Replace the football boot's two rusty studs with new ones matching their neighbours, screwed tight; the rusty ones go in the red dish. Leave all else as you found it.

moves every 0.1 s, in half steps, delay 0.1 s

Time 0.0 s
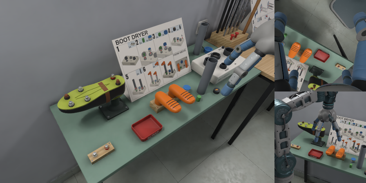C545 R579578340500600500408500461160t500407658i593500658m500593658r407500658e585531271

hold
R500494500
R500480500e500482500
R500464500e500464500
R500454500e500454500
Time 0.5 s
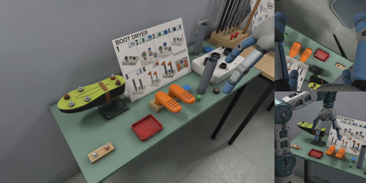C545 R579573340500600500408500460160t500407658i593500658m500593658r407500658e585528271

R500454500e500456500
R500464500e502458499
R500480500e500472497
hold
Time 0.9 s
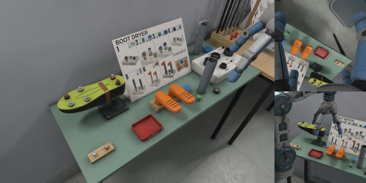C545 R579566340500600500408500461160t500407658i593500658m500593658r407500658e585519271

hold
hold
hold
hold
B505500507
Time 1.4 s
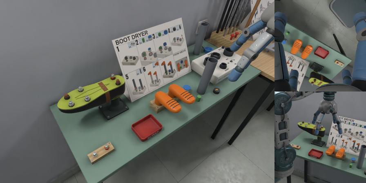C545 R579566340500600500408500461160t500407658i593500658m500593658r407500658e585519271

B517500523
R495502504 B531501541
B541502554
B543502557
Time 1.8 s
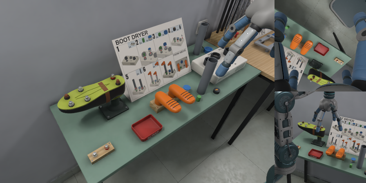C545 R561566352500600500413500451160t500407658i593500658m500593658r407500658e574519284

R499498498 B539502551
B530501537
B516500518
R506498498
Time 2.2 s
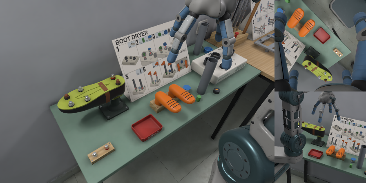C545 R540566363500600500419500441160t500407658i593500658m500593658r407500658e562519296

hold
hold
hold
hold
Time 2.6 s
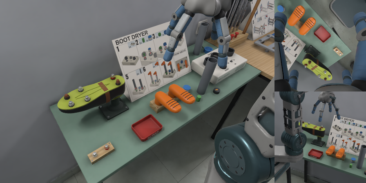C545 R541566363500600500419500441160t500407658i593500658m500593658r407500658e562519296

hold
hold
R491502504500516500500t500502500i498500500m500498500r502500500
R480506510500536500500t500512500i488500500m500488500r512500500
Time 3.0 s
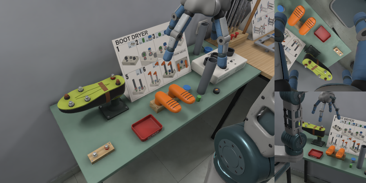C545 R541566363500600500418500442160t500407658i593500658m500593658r407500658e562519297

R466510515500560500500
R456514521500578500500t500511499i489500499m500489499r511500499
R448516524500594500500t500511499i490500499m500490499r510500499
R445516526500602500500t500512500i489500500m500489500r511500500
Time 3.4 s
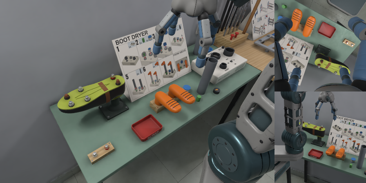C545 R533568366500600500401500486140t500421657i580500658m500580658r420500658e556519301

R443516527500606500500t500513500i488500500m500488500r512500500
R443518527500606500500t500513500i488500500m500488500r512500500
R442518529500606500500t500512500i488500500m500488500r512500500
R440516527502606499500t500512500i488500500m500488500r512500500e460502530
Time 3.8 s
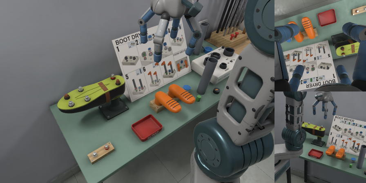C545 R520572373500600499426500567106t500439657i564500657m500564657r436500657e546520307

R442516526502606499500t500512500i488500500m500488500r512500500
R445518526501606502500t500512500i488500500m500488500r512500500
R443520527501606502500t500512500i488500500m500488500r512500500
R442520526502604499500t500512500i488500500m500488500r512500500e452508526
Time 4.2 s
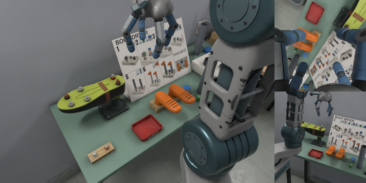C545 R509576378500600500485500599081t500452657i552500658m500552658r448500658e536521314

R446526525502604499500t500512500i488500500m500488500r512500500e465508526
R451530524502606499500t500512500i488500500m500488500r512500500e472508526
R454534522501606502500t500512500i488500500m500488500r512500500e470508523
R456538521501606502500t500505500i488500500m500488500r512500500e466508518
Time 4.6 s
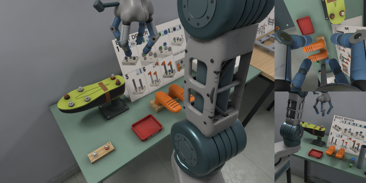C545 R498582383501600500559500581051t500468657i538500658m500538658r462500658e528522320

R459544518501606502500t500505500i489500500m500489500r511500500e465508516
R462548519500604500500t500508497i489500496m500489496r511500496e465508516
R465548516500600500500t500503500i496500500m500496500r504500500e468508517
R466546515503594500500t500508497i487500495m500487495r513500495e468510514
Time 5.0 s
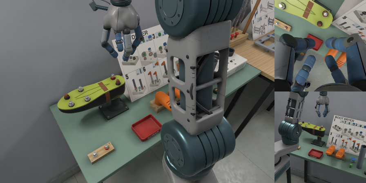C545 R489591388500600499599500517029t500477656i525500656m500525656r475500656e520524324

R472536513503578500500t500498501i502500501m500502501r498500501e474508509
R480526510503556500500t500497501i503500501m500503501r497500501
R491514504500530500500
R497504500500510500500
